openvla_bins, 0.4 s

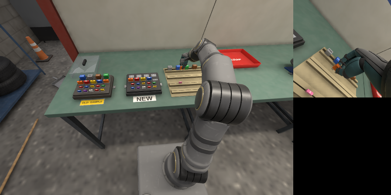R 220 -191 671, 0 54 84, -9 -84 54, 4, tips 13 30 104, 19 47 105, 4 46 105. Base. Camera 505, 0 -62 -78

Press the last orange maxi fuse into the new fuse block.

62 143 115 128 127 129 0 128 128 128 128 128 128 128 128 128 128 128 128
